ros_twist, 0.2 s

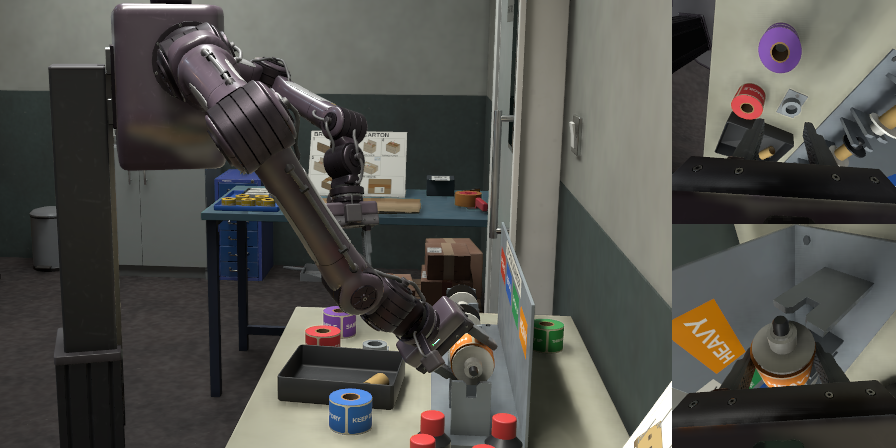R 481 -363 110, 78 26 -57, -63 22 -75, 66. L 404 71 165, 0 -34 -94, 100 -1 1, 48. Base. Camera -69 -1638 614, 24 95 -20, 97 -25 0

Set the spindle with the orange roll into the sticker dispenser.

right_twist: {linear: {x: -0.003, y: -0.001, z: -0.014}, angular: {x: 0.00, y: 0.00, z: 0.00}}
right_gripper: {position: 0.057}
left_twist: {linear: {x: 0.000, y: 0.000, z: 0.000}, angular: {x: 0.00, y: 0.00, z: 0.00}}
left_gripper: {position: 0.048}
cmd_vel: {linear: {x: 0.000, y: 0.000}, angular: {z: 0.00}}
